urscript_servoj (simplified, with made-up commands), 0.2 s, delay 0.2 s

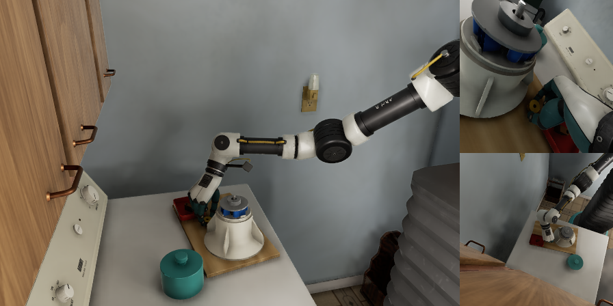R joints 34 31 53 57 -71 -61, 537 -439 27, 0 0 -100, 79 61 0, 13, tips 15 27 124, 15 66 125, 6 44 68, -10 40 61, -21 40 54. Torso joints 459. Base. Camera 693 428 634, -23 -88 -40, -97 26 0
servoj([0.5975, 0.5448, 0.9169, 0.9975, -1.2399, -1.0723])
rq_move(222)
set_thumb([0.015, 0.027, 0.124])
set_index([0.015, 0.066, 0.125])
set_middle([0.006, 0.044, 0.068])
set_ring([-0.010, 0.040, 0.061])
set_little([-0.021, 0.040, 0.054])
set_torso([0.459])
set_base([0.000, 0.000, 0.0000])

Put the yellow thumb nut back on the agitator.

servoj([0.5953, 0.5680, 0.9897, 1.0151, -1.3124, -1.0548])
rq_move(255)
set_thumb([0.016, 0.040, 0.121])
set_index([0.017, 0.053, 0.122])
set_middle([0.006, 0.044, 0.064])
set_ring([-0.010, 0.041, 0.057])
set_little([-0.021, 0.041, 0.052])
